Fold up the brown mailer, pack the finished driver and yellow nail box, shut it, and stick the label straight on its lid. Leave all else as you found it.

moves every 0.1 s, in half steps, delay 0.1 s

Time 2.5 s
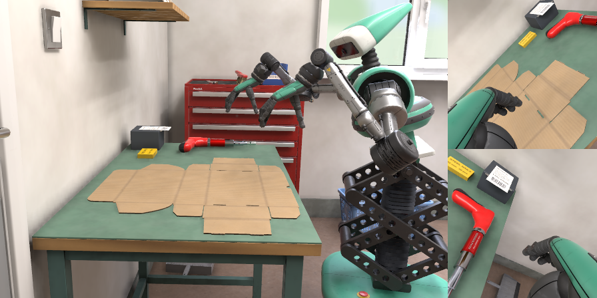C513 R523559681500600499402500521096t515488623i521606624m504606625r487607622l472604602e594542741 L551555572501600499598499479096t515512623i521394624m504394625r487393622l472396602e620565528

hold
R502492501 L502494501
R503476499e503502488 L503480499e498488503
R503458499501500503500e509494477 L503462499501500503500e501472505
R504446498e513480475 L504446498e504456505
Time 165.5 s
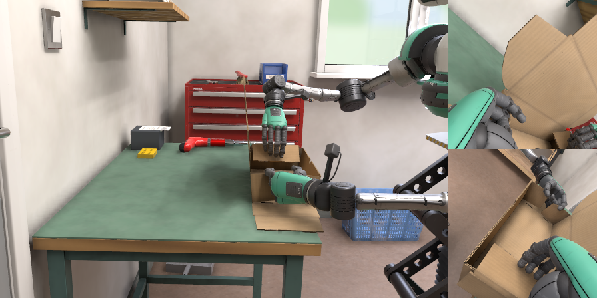C513 R549577575500600500498500400053t515513625i521580626m505580625r488577622l472577609e619538636 L544575508504504600600496496026t522482625i517425626m506457570r490459562l478460556e648563447

L499522497502500501500t492502500r500500503
L498524499t491503500i498496500m500500503r500500502l500500502
Rm499499500 L498526499t489504499i497495499m500499502r500500502
L499526497500500500500t488505499m500498502
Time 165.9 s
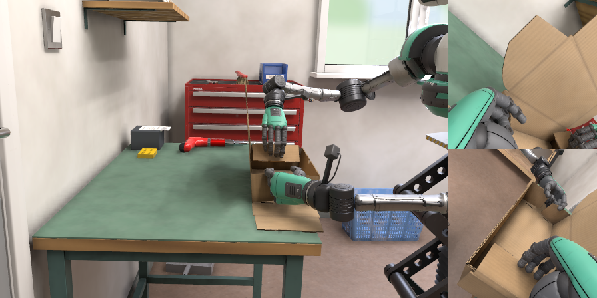C513 R549577575500600500498500400053t515513624i521580626m505580625r488577622l472577609e619538636 L543575508504504600600498496024t523480625i517426626m506457574r490459565l478460558e648564448

L501528498t486506499i496494500r500501501l501500501
L501530498t485507499i496493500
L501530498503500499500t483507499i495494500l501501501
Lt481508499i495494500
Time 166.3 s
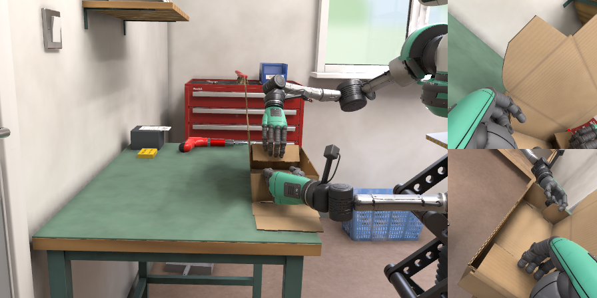C513 R549577575500600500498500400052t515513624i521580626m504580625r488577622l472577609e619538636 L543575508504505600600499496025t522480624i517424626m506456575r490460566l479460559e647564449

L503532499t481508498i495494499m499500500
Lt480509498i495494499
Rt501501501m500500501 Lt480509498
Lt479511498i494494500
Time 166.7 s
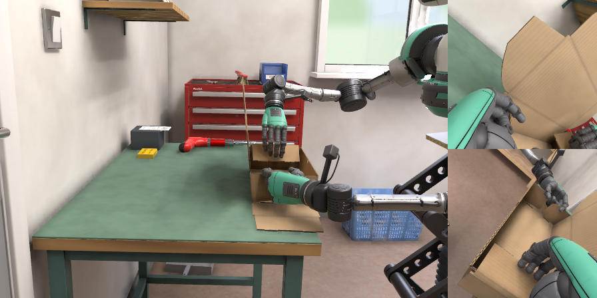C513 R549577575500600500498500400053t515513625i521580626m504580625r488577622l472577609e619538636 L542575508504505600600500496025t519480624i516424625m506456575r490460566l479461559e646564449

L507534500502498497500i494494499
L510534499t479511497
L512534500m500500499
Rm501500500 L512532500503500495500t480511496m501500499
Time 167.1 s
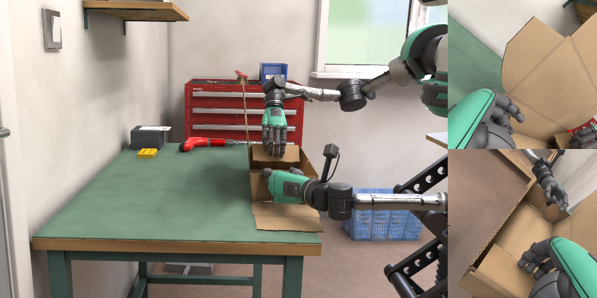C513 R549577575500600500498500400053t516513625i521580626m504580626r488577622l472577609e619538636 L543575508504505600600499496027t517481625i515423625m506456575r490460566l479461559e647564448

Rt500501500 L514532499t480512496
Rt500501499 L514532499503498495500
Rm500500499 L514532499t483515498i497496500
Lt495502500i501505500m500501499r500500499
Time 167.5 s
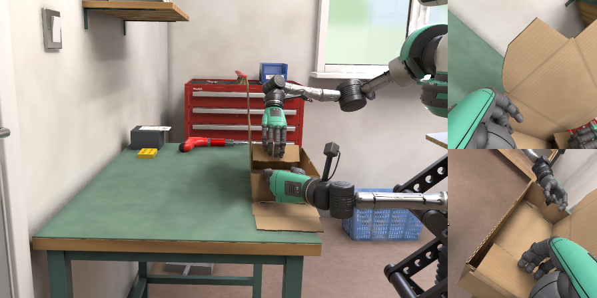C513 R549577575500600500498500400053t516512625i521580626m505580625r488577622l472577609e619538636 L543574508504505600600496496029t516483624i513422625m507456575r490460566l479461559e648563447

Lt498491499i502513499m500500497r500500497l500500498
Lt497482496i503519496m500500497
Lt494490498i501510498m500500497r500500497l501500497
Lt493502500i499499500m500500497r500500497
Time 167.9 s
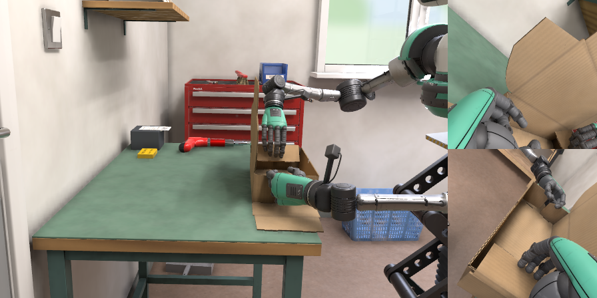C513 R549577575500600500498500400053t516512624i521580626m505580625r488577622l472577609e619538636 L544576508504505600600496496005t523466622i517438623m507456571r490460563l479461557e649564447

Lt493510502i498493502m500500497r500500497l501499498
Rt499502500 Lt492512502i498492501m500500497r500500497l500500498
Li498493501m500500497l500500498
Lt492510501r500499499l500499499
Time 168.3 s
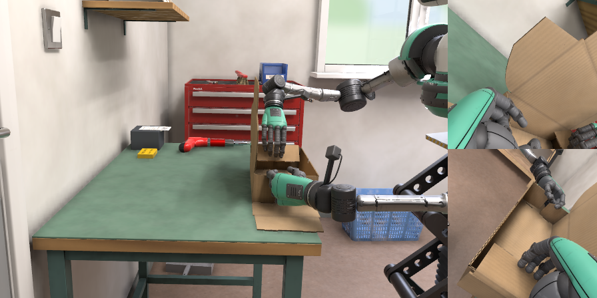C513 R549577575500600500498500400053t515512624i521580626m505580625r488577622l472577609e619538636 L544576508504504600600497496013t524471623i517432624m507456567r490460560l479461554e649564448

Li498494501m500500501r500498500l500499500
Ri500500499 Lt491509501i499494500r500499501l500500502
Lm500500503r500500502
Rm499500501 Lt490508501i498494500m500500503r500500502l500501502
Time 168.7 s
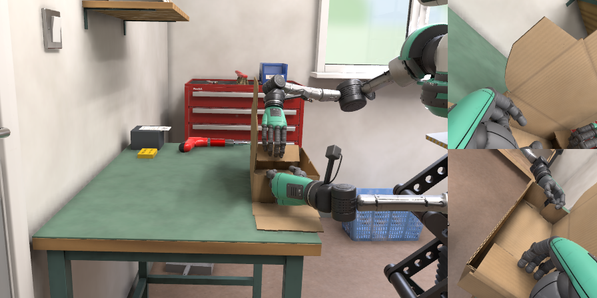C513 R549577575500600500498500400053t515512624i521580625m505580625r488577622l472577609e619538636 L544576508504504600600496496017t525475624i517430625m507456569r490459561l478460555e649564448

Lr500500502
Ri500500501 Lm500500502r500500502l501500502
Rm500499500 L503522499t490507500m500500502
L500524500
L497524501r500500501
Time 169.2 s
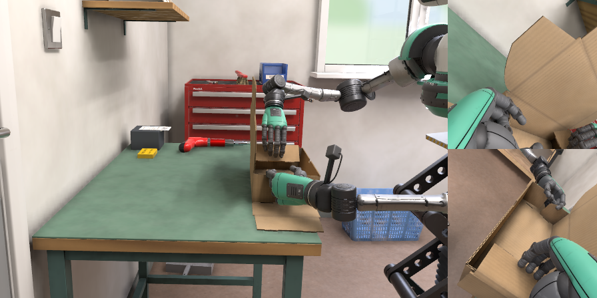C513 R549577575500600500498500400053t515513624i521581626m504581625r488577622l472577609e619538636 L544575508504504600600497496019t525476624i517428625m507456572r490459564l479460558e648564448

Rt500502500 L496524500
L494524499
L494524499m500500501
hold
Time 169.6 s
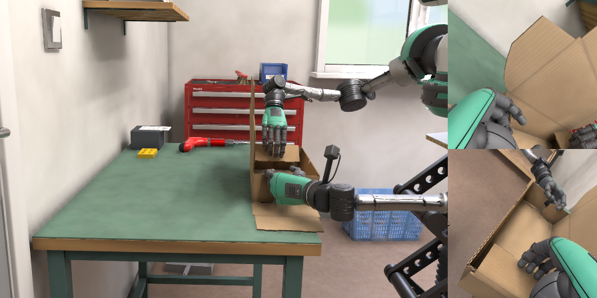C513 R549577575500600500498500400053t515513625i521580626m504580625r488577622l472577609e619538636 L543576508504504600600497496021t524479624i517429625m507456572r490459564l479460558e647564448

L497524498l500500501
hold
Rm501499499
Rt501501500
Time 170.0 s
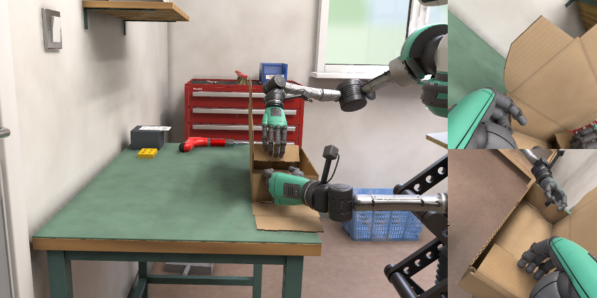C513 R549577575500600500498500400052t515513625i521580626m505580625r488577622l472577609e619538636 L543576508504504600600498496022t523479624i517429625m507457573r490459565l479460559e647564449

Rt500502500i500499500l500502500 L499524497501500498500
Rt500510499i500495499m499498500r500498500l500500501
R497504498t501520497i499490498m499496500
R498506499t502527495i499487498m500494500l500499500 L498524496503500499500
R498512499500502500500t502520496i500492499
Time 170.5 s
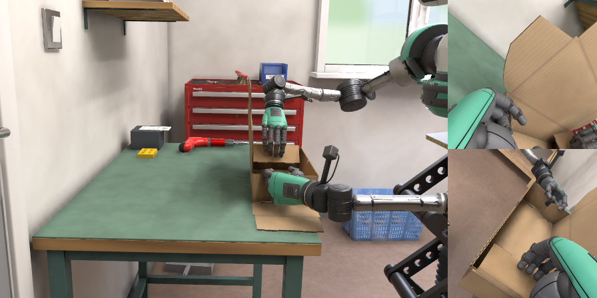C513 R549577576500600500498500400040t515519624i521573624m504576625r488575622l472577609e620538636 L542576508504504600600499496022t523480624i517429625m507457573r490459565l479460559e646564449

R500520496t501515497i500495500m500496500r500496500l500496500
R501526494t500508499i500500501m500499500
R502530492t500504500i500502501m500501501
R501530494t501502500i500504500
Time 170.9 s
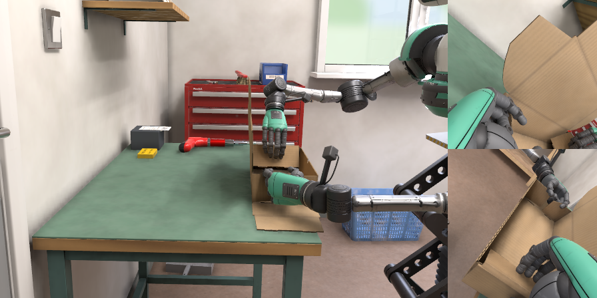C513 R550580576499600500497500400036t514521624i521571625m504573625r488571622l472573609e621540637 L542576508504504600600500496022t523480624i517429625m507457573r490459565l479460559e646564450

R499528495t501501500i500503500m500502500
R498526496t501501500i500502500 L499524497
Ri500502500
Rt500501500m500501500
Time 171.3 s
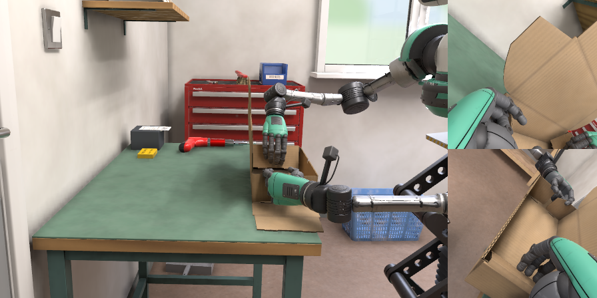C513 R550584576500600500497500400041t515518624i521574625m504575625r488571622l472573609e621541636 L542576508504504600600500496022t523479624i517429625m507457573r490459565l479460559e646564450

hold
hold
Rt500501500
R498504499t501507499i500497500m500499500
R497504501501498498500t502520496i500491499m500496499r500498499
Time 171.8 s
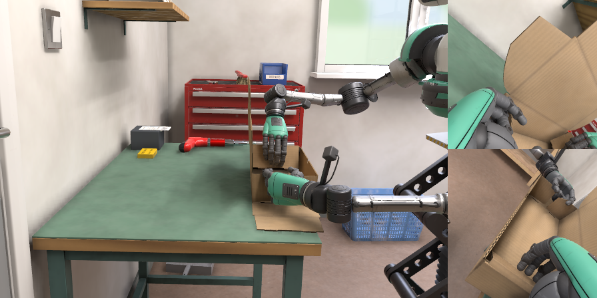C513 R550584576500600500497500400042t514518624i521575625m504576625r488571622l472573609e622541636 L542576508504504600600500496022t523479624i517429625m507457573r490459565l479460559e646564450

R496506502t503533490i500484497m500492498r500497499
R496506502500496500500t504536488i500483496m500491498r500497499
R497504501t504535487i500484495m500491498r500496499
R497502498500496500500t502526490i499486496m500492499l500494500
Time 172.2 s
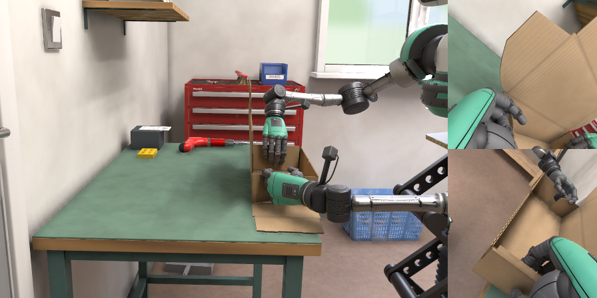C513 R550585578500600500499500400008t516540620i521561623m504566623r488568621l472573609e622541636 L542576508504504600600500496023t523480624i517427625m507456573r490459565l479460559e646564450

R497502498500496500500t501518493i499485495m500493499r500497500l500492500
R497502498498496499500i499484495m500494500r500498500l500492500
R496502500498496499500t502520492i500483494m500494499r500498500l500494500
R495502501500496500500t502521491i500482494m500494499r500497500
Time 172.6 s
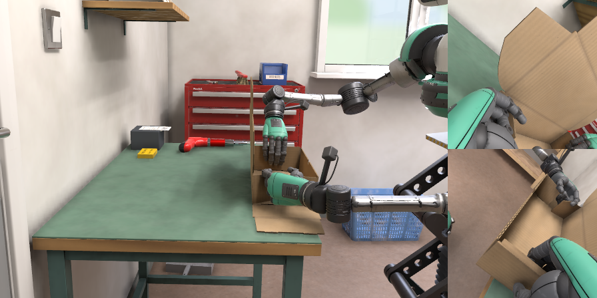C513 R550585578500600499501499400004t516541620i521560624m504560623r488564621l472564610e621541636 L542576508504504600600500496023t523480624i517427625m507456573r490459565l479460559e646564450

R495504504502496501500i499481493m500493498l500497500
R495506504501496498500t501522490i498480492m500492497r500498500l500497500
R496508507501496498500i499479491m500491497r500498500l500497500
R495508509i501478491r500498500
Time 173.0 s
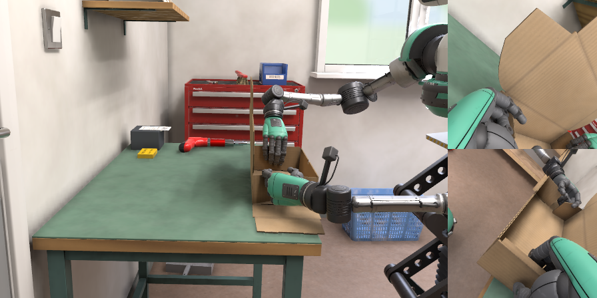C513 R550585578500600499504499400003t516542621i520561625m504560624r488561621l472560610e621541636 L542576508504504600600500496022t523479624i517427625m507456573r490459565l479460559e646564450

R495510509503496499500
R498510511m501490495r500498500
R502512513501496498500
Rt496522489i491480491r500498499
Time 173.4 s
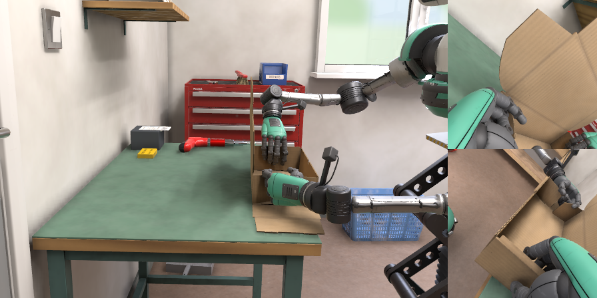C513 R549585578499600499506499400003t520542621i529560625m504559624r488559621l472559610e620540635 L542576508504504600600500496022t523479624i517428625m507457573r490459565l479460559e646564450

R501512514
R499512513504498498500i493476489r500498500
Rt498519491m501489495
hold
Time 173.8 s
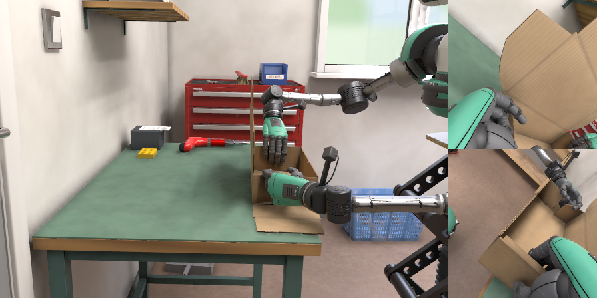C513 R550585579500600499507499400003t515543621i518561625m504560624r488559621l472559610e620540635 L542576508504504600600500496022t523479624i517427625m507456573r490459565l479460559e646564450

Rm501488494r500496499
hold
R495514509
R495518504
R493522503
R493524500
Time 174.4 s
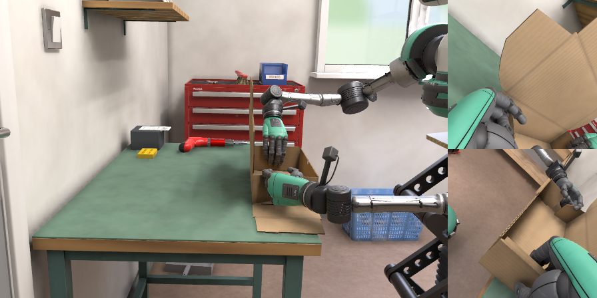C513 R550586578500600499507499400003t515542621i517560624m505559623r487558621l472559610e620541635 L542576508504504600600500496022t523479624i517427625m507456573r490459565l479460559e646564450

R493526500t505526486i503482493m500493498r501497499
R492530498
R493532496
R496534495
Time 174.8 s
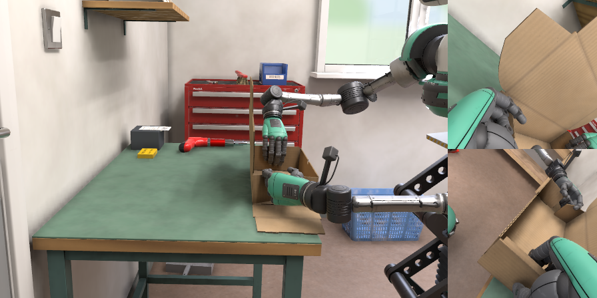C513 R549586578499600499507499400003t517541621i521559625m505558623r488557621l472559610e620541634 L542576508504504600600500496022t522478624i517427625m507456573r490459565l479460559e646564450

R497534493
hold
hold
R496536495
R496538495
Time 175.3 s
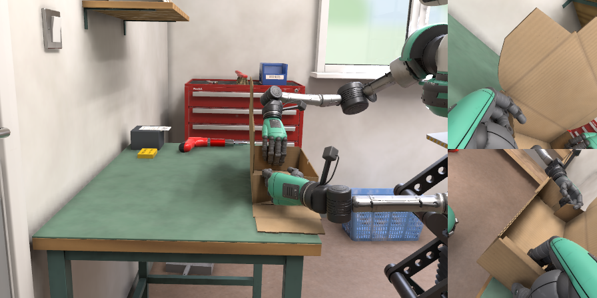C513 R549586578499600499507499400003t517540621i521559624m505558623r488556620l472559610e620541634 L542576508504504600600500496022t522478624i517426625m507456573r490459565l479460559e646564450

R496542495
R497542493
R499538495
hold
